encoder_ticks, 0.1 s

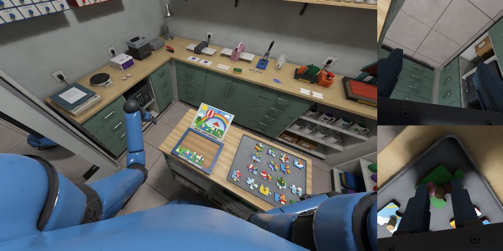R joints 70 3 101 0 -105 -109, 207 -567 28, 0 0 -100, -63 78 0, 30. L joints 14 20 102 5 -102 -14, 590 324 168, 35 -1 -94, 3 100 0, 94. Torso joints 765. Base. Camera 103 7 822, 59 6 -81, 9 -100 0
2846,2085,3198,2049,858,809,30,2210,2274,3211,2110,882,1890,94,765,0,0,2048

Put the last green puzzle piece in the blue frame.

2845,2086,3198,2049,858,810,0,2210,2274,3211,2110,882,1890,94,765,0,0,2048
